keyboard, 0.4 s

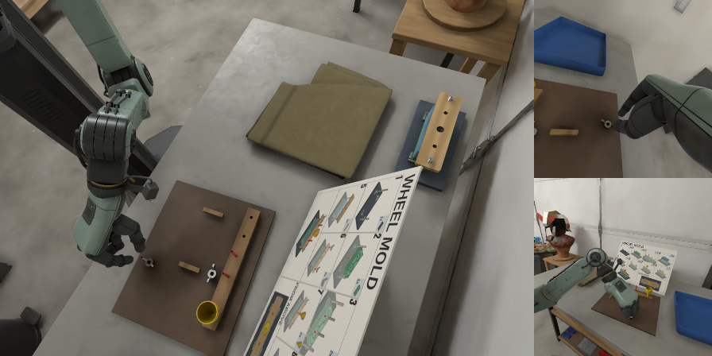R -347 643 128, 12 98 -18, -68 -5 -73, 3, tips 19 40 149, 21 71 150, 8 53 89, -13 48 80. Base. Camera 714, -9 91 40, 99 10 0

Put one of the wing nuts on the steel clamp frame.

> f22 e1
